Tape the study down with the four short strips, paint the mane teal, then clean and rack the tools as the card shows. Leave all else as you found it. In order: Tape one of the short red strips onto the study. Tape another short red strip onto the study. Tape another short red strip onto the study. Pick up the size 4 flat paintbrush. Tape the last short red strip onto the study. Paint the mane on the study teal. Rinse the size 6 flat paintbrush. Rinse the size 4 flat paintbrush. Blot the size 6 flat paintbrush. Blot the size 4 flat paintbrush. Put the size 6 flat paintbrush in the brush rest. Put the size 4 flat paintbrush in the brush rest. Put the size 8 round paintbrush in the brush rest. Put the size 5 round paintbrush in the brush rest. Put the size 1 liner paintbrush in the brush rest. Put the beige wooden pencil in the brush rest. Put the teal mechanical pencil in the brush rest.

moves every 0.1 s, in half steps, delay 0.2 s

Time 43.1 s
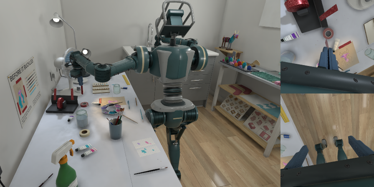C525 R546605666500600500598500521110e617562648 L403623552499599515554489583001e450578486

L561514566489538502500
L554522569488538500500e452498550
L548528572488536498500
L541532575490536498500
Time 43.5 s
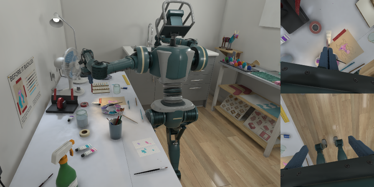C525 R546605666500600500598500521110e617562648 L417625566500600506575496566001e443576494

L537536576490538498500
L534538578490538498500
L532540579490536498500
L530540579490536498500
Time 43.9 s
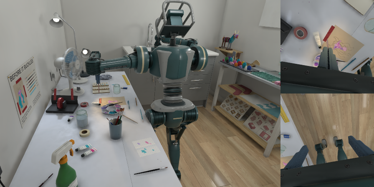C525 R546605666500600500598500521110e617562648 L425633582502600498590499543001e431574511

L529538573490534498500
L518524546494522499500
hold
L500500500
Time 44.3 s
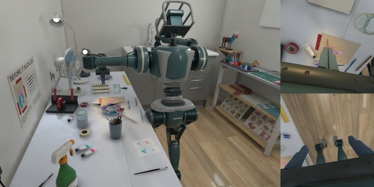C525 R546605666500600500598500521110e617562648 L432641598502599489598500519001e424574530

hold
L502502500
L506520501502500500500
L510538502504500501500
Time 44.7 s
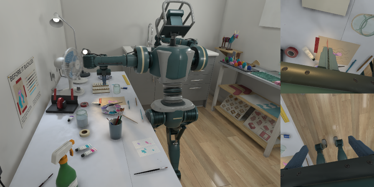C525 R546605666500600500598500521110e617562648 L432641598502599490598500518001e424574530

L514540501
L518530501
L520522502
L520520502
